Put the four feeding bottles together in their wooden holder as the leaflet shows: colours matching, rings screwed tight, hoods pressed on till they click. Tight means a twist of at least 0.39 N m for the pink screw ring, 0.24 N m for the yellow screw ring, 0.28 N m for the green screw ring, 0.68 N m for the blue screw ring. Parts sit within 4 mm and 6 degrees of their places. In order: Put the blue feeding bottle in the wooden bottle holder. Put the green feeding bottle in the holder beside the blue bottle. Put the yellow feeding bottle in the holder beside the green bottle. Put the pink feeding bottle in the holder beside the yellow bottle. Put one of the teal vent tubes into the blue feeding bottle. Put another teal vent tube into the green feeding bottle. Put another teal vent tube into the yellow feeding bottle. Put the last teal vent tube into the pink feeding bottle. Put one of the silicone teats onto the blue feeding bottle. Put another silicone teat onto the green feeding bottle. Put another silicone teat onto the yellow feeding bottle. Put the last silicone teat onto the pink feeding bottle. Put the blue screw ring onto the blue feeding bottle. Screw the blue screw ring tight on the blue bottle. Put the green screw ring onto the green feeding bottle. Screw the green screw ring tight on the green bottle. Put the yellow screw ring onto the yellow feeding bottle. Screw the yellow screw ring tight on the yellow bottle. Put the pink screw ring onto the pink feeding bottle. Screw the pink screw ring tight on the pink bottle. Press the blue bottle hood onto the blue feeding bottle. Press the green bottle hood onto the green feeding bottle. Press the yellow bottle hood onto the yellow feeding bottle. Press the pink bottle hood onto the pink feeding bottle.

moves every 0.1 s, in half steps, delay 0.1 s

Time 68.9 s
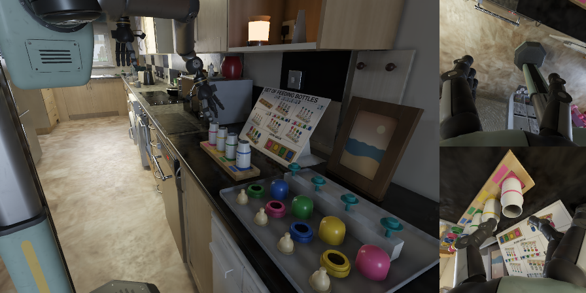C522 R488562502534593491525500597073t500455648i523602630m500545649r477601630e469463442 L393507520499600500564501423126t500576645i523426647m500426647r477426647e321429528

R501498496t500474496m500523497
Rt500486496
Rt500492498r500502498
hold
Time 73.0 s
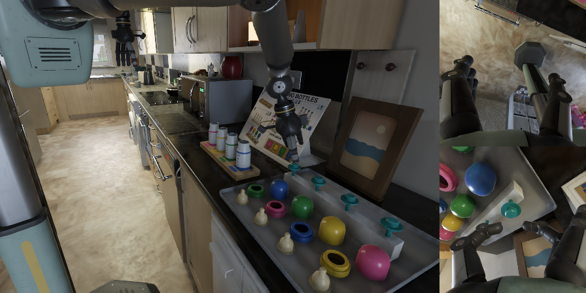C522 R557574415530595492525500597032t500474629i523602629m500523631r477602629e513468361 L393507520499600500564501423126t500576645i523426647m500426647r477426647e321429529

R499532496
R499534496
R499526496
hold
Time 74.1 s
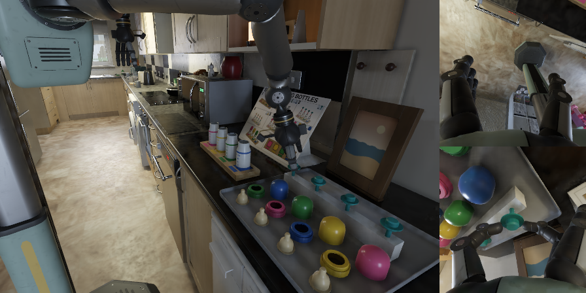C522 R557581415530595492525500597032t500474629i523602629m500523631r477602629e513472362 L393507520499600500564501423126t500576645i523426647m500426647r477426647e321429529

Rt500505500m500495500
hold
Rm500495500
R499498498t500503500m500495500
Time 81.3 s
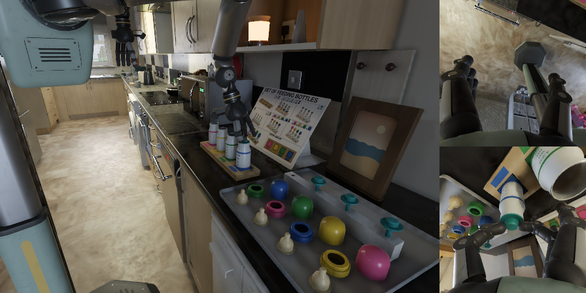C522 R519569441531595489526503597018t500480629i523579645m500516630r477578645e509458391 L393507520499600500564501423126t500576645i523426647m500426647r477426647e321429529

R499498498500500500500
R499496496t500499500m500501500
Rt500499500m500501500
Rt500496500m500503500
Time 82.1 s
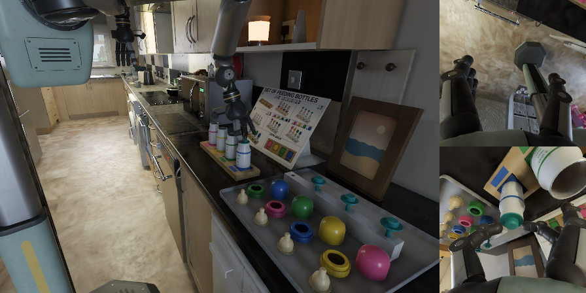C522 R519569441531595489526503597032t500474629i523590638m500523631r477591638e509458391 L393507520499600500564501423126t500576645i523426647m500426647r477426647e321429529

R499484498i500509493r500511492
R502474493i500508494r500507494
R517476480i500507495
R534486462i500503498
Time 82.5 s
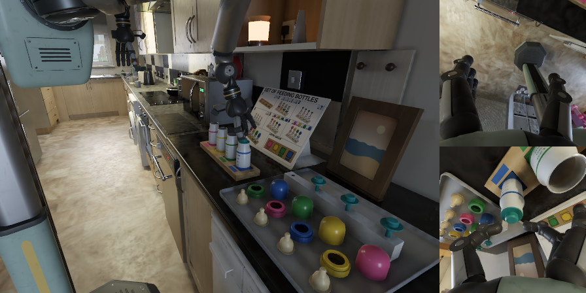C522 R520565440531595489526503597032t500474629i523601630m500524631r477601630e510456388 L393507520499600500564500423126t500576645i523426647m500426647r477426647e321429529

R553494443i500502499r500501499
R567498432501498502500r500501499
R574500428503498501500e513516416
R573502426
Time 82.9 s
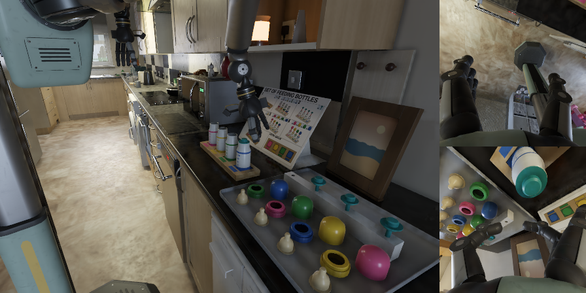C522 R534564427530595490525502597032t500474629i523602630m500524631r477602629e512457372 L393507520500600500564500423126t500576645i523426647m500426647r477426647e321429529

R569506427502500499500e504524421
R569506427i500502498e501528424
R567508428502500499500
R570510429e494524441
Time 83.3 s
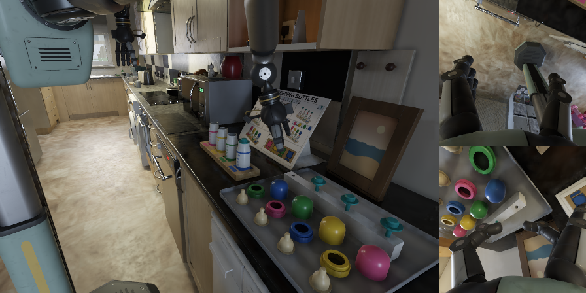C522 R549566411530595491525501597032t500474629i523601631m500524631r477603629e512461355 L393507520499600500564501423126t500576645i523426647m500426647r477426647e321429529

R568512430e492524450
R566516431500500500500
R559518441
R545524452e496524480
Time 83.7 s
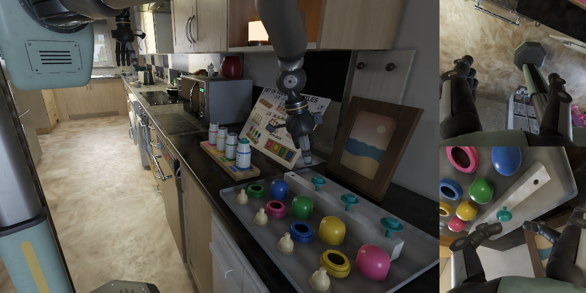C522 R564570397529595492525501597032t500474629i523601631m500524631r477603629e511466346 L393507520500600500564501423126t500576645i523426647m500426647r477426647e321430528

R529524467502500499500e500526487
R513522481
hold
R498500501
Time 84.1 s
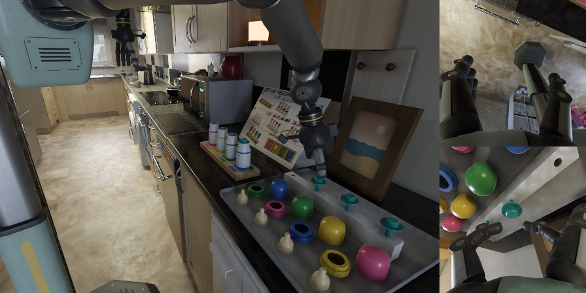C522 R568575392529595493525500597032t500474629i523601631m500524631r477603629e510470344 L393507520499600500564501423126t500576645i523426647m500426647r477426647e321429529

hold
hold
R497498499
hold
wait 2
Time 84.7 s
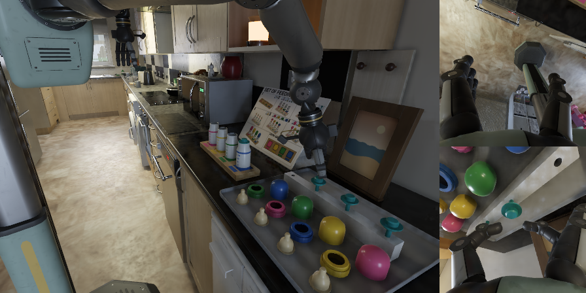C522 R568575393529595493525500597032t500474629i523601631m500524631r477603629e510470344 L393507520499600500564501423126t500576645i523426647m500426647r477426647e321429529

R496496501
hold
hold
hold
R496514499
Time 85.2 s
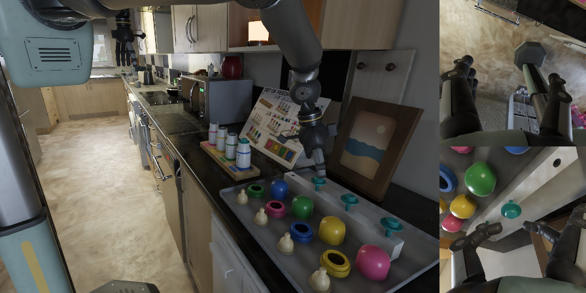C522 R568574393529595493525500597032t500474629i523601631m500524631r477603629e510470344 L393507520499600500564501423126t500576645i523426647m500426647r477426647e321429529

R495528497499500498500
R497530497
R499522498
R497510499
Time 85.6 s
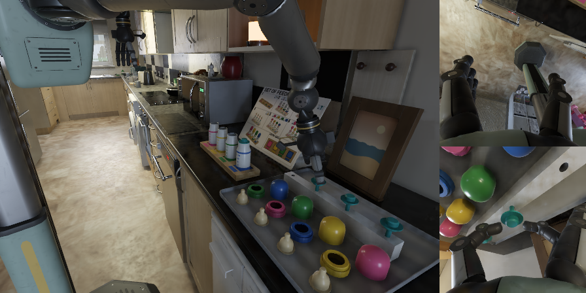C522 R568581393530595492525500597032t500474629i523601631m500524631r477603629e511472346 L393507520499600500564501423126t500576645i523426647m500426647r477426647e321429529

hold
hold
hold
hold
hold
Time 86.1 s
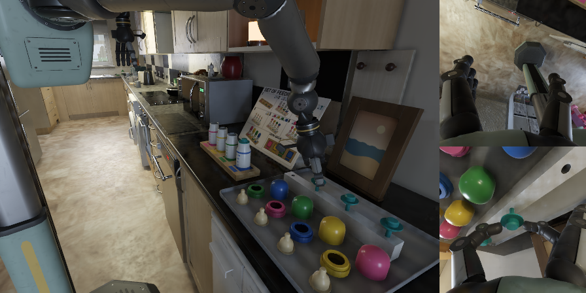C522 R568581393530595492525500597032t500474629i523601631m500524631r477603629e511473346 L393507520499600500564501423126t500576645i523426647m500426647r477426647e321429529

hold
R499498498t500504500i500502498m500496500
Rt500505500m500495500
R499498498m500495500
Rt500504500i500502498m500495500
Rm500495500
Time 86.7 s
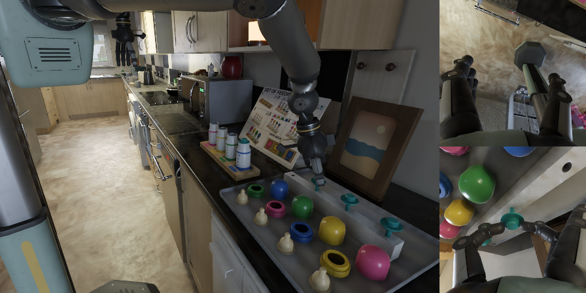C522 R568581393530595492525500597023t500478629i523600631m500519631r477603629e511473346 L393507520499600500564501423126t500576645i523426647m500426647r477426647e321429529

Rt500503500m500495500
Rt500499500m500499500
Rt500501499i500501499m500497498r500498502
Rt500503498i500498501m500494496r500494505
Ri500495504m500493496
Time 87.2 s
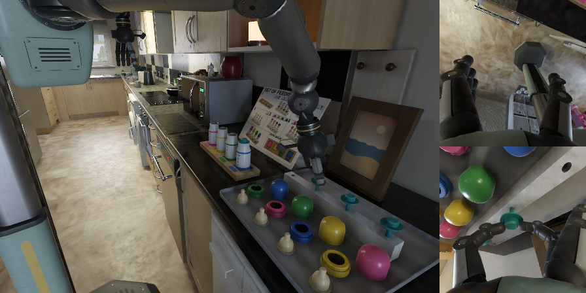C522 R568581393530595492525500597020t500479629i523599632m500516631r477602630e511473346 L393507520499600500564501423126t500576645i523426647m500426647r477426647e321429529

R497496499t500504498i500494505r500494505
R497476499t500505498i500495503m500492497r500494505
R497452499i500497502r500493505
R498438501500500500500t500506498i500498502r500493505
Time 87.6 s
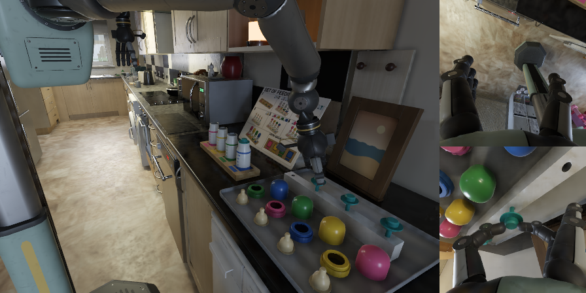C522 R568578392530595492525500597017t500480629i523591639m500514630r477595636e510471344 L393507520499600500564501423126t500576645i523426647m500426647r477426647e321429529

R495436504i500494503r500493504
R485446513i500496502r500493504
R474458529t500506497i500499500m500492497r500494504e502476514
R455460550r500494503
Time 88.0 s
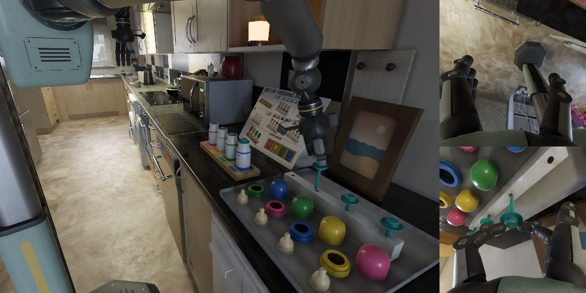C522 R566565394530595492525500597017t500480629i523583644m500515630r477586641e510466343 L393507520499600500564501423126t500576645i523426647m500426647r477426647e321429529

R443460564
R437462571
R433464574m500492496r500497501
R431466574e507470563
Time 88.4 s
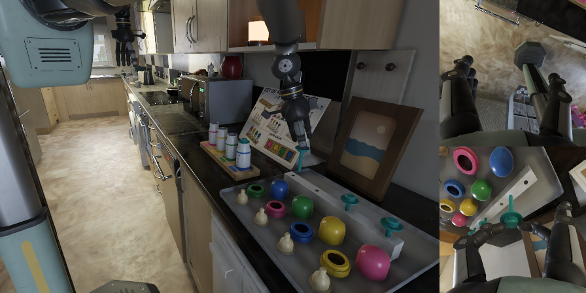C522 R554557409530595492525500597017t500480629i523583644m500515631r477581644e511462350 L393507520499600500564501423126t500576645i523426647m500426647r477426647e321429529

R433468574e504458572
R433468574e500458573
R433472574e497462575
R433474574501500502500e491460583
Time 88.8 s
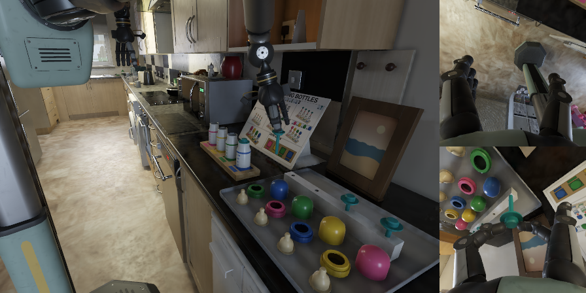C522 R540551425531595492525500597017t500480629i523583644m500515631r477579645e512453366 L393507520499600500564501423126t500576645i523426647m500426647r477426647e321429529

R431476574e486460586
R430476575e480460588
R431478574e474464590
R431484574e468468590
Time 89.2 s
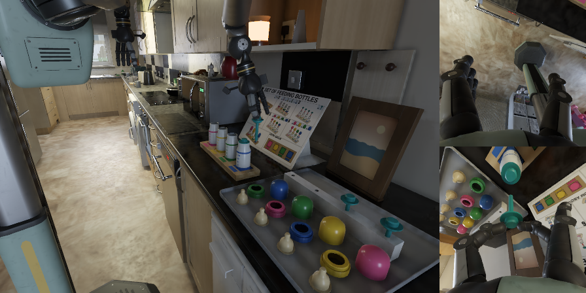C522 R525546442530595492525500597017t500480629i523583644m500515631r477579645e508444385 L393507520499600500564501423126t500576645i523426647m500426647r477426647e321429529

R433490574e464474589
R440500563e468492577
R450508554e475506565
R468518531
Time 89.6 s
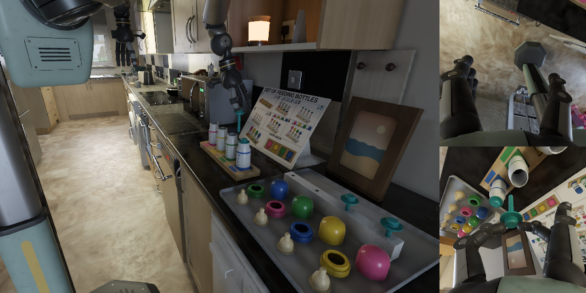C522 R512545457530595491525501597017t500480629i523583644m500515631r477579645e501441402 L393507520499600500564501423126t500576645i523426647m500426647r477426647e321429529

R483520514
R494514502
R499504498
hold
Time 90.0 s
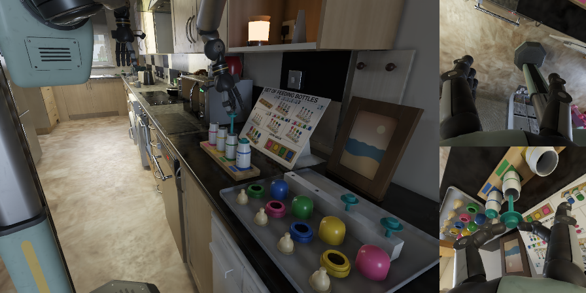C522 R509548461530595492525501597017t500480629i523583643m500515631r477579645e500444405 L393507520499600500564501423126t500576645i523426647m500426647r477426647e321429529

hold
hold
hold
hold
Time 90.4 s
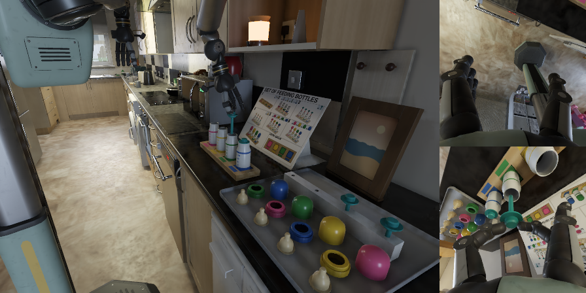C522 R508548461530595492525501597017t500480629i523583643m500515631r477579645e500444405 L393507520500600500564500423126t500576645i523426647m500426647r477426647e321429529

R501498496
R502498493
R502498493
hold
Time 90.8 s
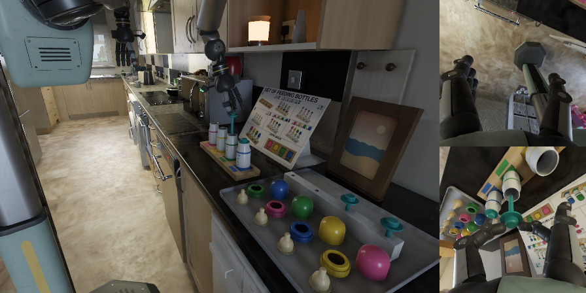C522 R509548461530595492525501597017t500480629i523583643m500515631r477579645e501444404 L393507520499600500564501423126t500576645i523426647m500426647r477426647e321429529

R501498496
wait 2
R497520499502502499500
R498542501
R498558501501500497500
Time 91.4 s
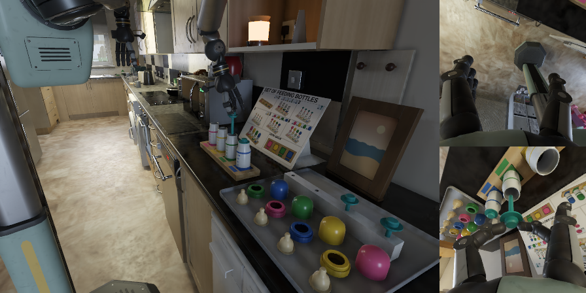C522 R509551461530595492526500597017t500480629i523583643m500515631r477579645e501447405 L393507520500600500564500423126t500576645i523426647m500426647r477426647e321429529

R500562500
R499552496501500497500e497530518
R499536496
R499516496
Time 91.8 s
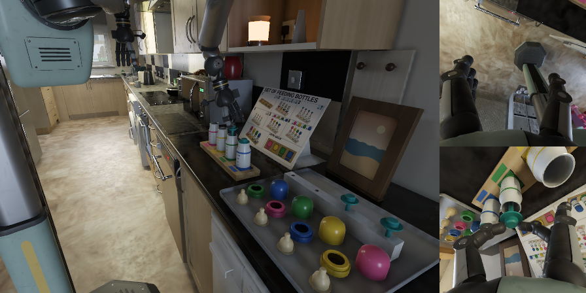C522 R509563461531595492526499597017t500480629i523583643m500515631r477579645e501453409 L393507520499600500564501423126t500576645i523426647m500426647r477426647e321429529

hold
hold
hold
hold
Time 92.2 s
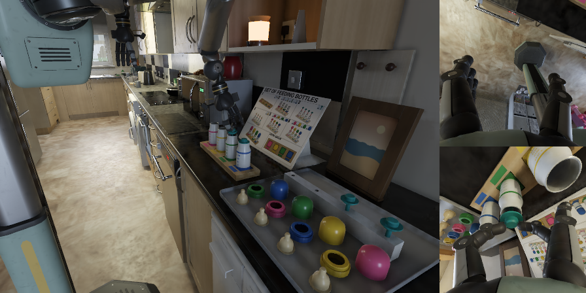C522 R509565461532595493526499597017t500480629i523583643m500515631r477579645e501454409 L393507520500600500564500423126t500576645i523426647m500426647r477426647e321429529

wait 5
R497498499
hold
R499500496
hold
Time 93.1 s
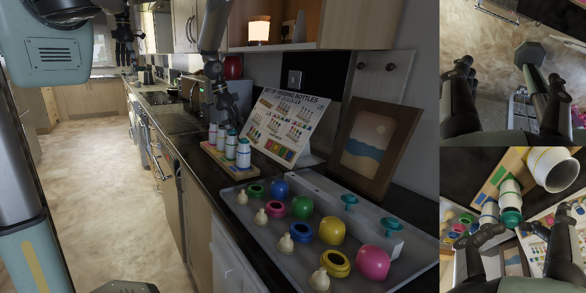C522 R508565462532595493526499597017t500480629i523583643m500515631r477579645e501454409 L393507520499600500564501423126t500576645i523426647m500426647r477426647e321429529

hold
hold
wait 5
R501502497
R501506496
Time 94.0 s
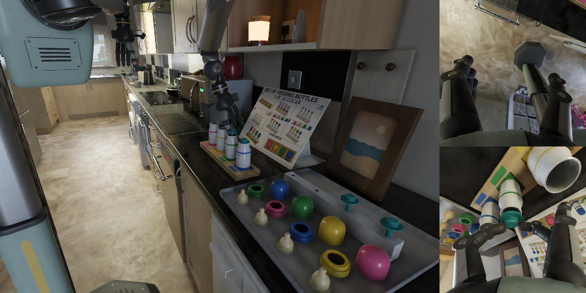C522 R509565461532595493526499597017t500480629i523583643m500515631r477579645e501454409 L393507520499600500564500423126t500576645i523426647m500426647r477426647e321429529

R501508496
R501510496
R499510496
R499510496
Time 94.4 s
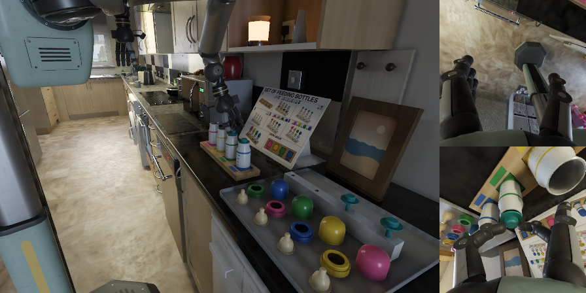C522 R509568461531595493526499597017t500480629i523583643m500515631r477579645e501456409 L393507520499600500564501423126t500576645i523426647m500426647r477426647e321429529

R499510498
R499506498
R499498496
hold
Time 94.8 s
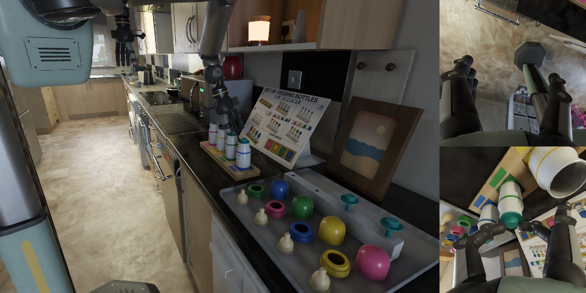C522 R508568461531595493526499597017t500480629i523583643m500515631r477579645e501456409 L393507520500600500564500423126t500576645i523426647m500426647r477426647e321429529

hold
hold
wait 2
Rt500503498i500503498m500495497
Rt500501500i500501500m500499500
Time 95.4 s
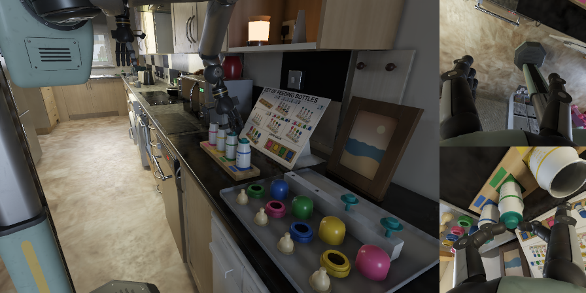C522 R509568461531595493526499597017t500480629i523583644m500515631r477579645e501456409 L393507520499600500564501423126t500576645i523426647m500426647r477426647e321429529

R499496498t500499500m500501500
hold
Rt500498500m500502500
R501498496t500496500i500509494m500506500r500511494
Rt500493500i500510493m500508500r500516491
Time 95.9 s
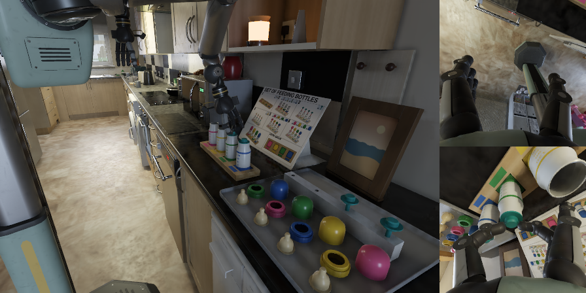C522 R509568461531595493526499597021t500478629i523585642m500517631r477580644e501456409 L393507520499600500564500423126t500576645i523426647m500426647r477426647e321429529

Rt500495500i500509494r500516490
Rt500498500i500510493r500514490
Ri500509493r500509493
R499496498i500505495r500506495
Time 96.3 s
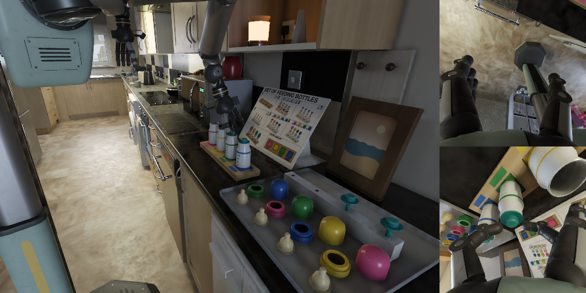C522 R509568461531595493526499597032t500474629i523597634m500523631r477599632e501456409 L393507520499600500564501423126t500576645i523426647m500426647r477426647e321429529

R501482496i500504497r500503497
R505472490i500503497
R521476468i500503497
R541488443
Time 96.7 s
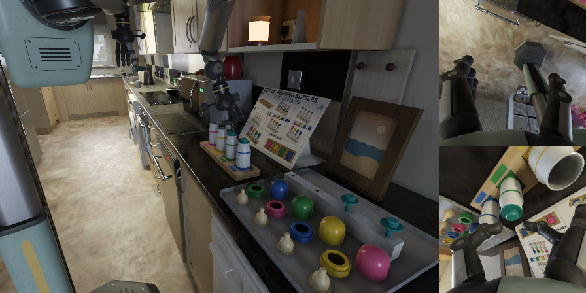C522 R511564459532595493525499597032t500475629i523601630m500524631r477602629e503453405 L393507520500600500564500423126t500576645i523426647m500426647r477426647e321429529

R556494425499500503500r500501500
R563498415499500504500e536506409
R567500409501500504500e533512401
R566502412502500506500e527520401
